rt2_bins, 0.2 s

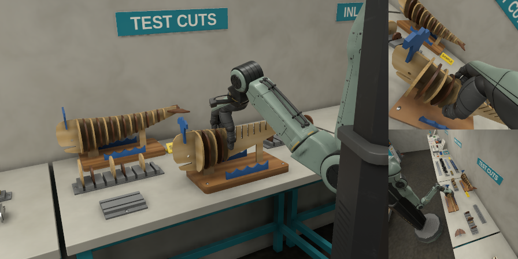R 451 270 936, 10 -3 -99, 94 35 8, 67, tips 20 14 149, 27 110 149, 5 89 149, -16 95 146. Base. Camera -574 341 1307, 95 2 -31, 1 -100 -5

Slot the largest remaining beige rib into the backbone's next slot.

0 128 128 130 128 128 128 104 127 122 128 128 134 127 128 129 128 128 129 128 128 128 128
